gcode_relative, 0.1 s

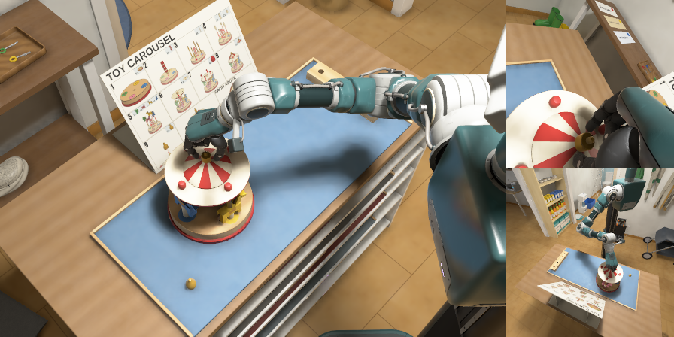R 478 -333 227, -1 -1 -100, 99 -16 -1, 18, tips 15 24 124, 15 70 125, 6 44 65, -10 42 57, -22 41 51. Base. Camera 392 365 1193, -1 -56 -83, -100 2 1

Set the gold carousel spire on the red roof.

G91 G1 X0.0 Y0.0 Z0.0 A0.0 B0.0 C0.0 S22.1
M100 (middle) 0.0 0.0 2.2
M100 (ring) 0.1 0.4 -1.2
